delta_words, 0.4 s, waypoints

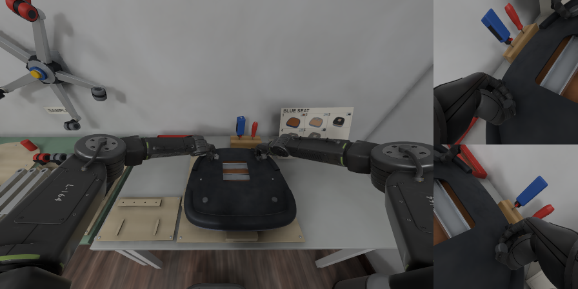R 218 551 507, -1 100 3, -32 -3 95, 13, tips 14 27 104, 21 53 105, 6 53 105, -8 36 47, -18 36 42. L -33 552 505, 1 100 4, -31 4 -95, 13, tips 13 -27 104, 21 -53 104, 5 -54 105, -8 -35 47, -18 -35 43. Base. Head 0 42. Camera 1444, 0 67 74, 100 0 0

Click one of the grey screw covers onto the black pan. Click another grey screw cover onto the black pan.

R left 1 down 7 tipaway 0 close 13t505527488i496485494m498486493r500500500l500500500 L down 8 close 13t503474488i497513495m500514493r500500500l500500500 B500500500
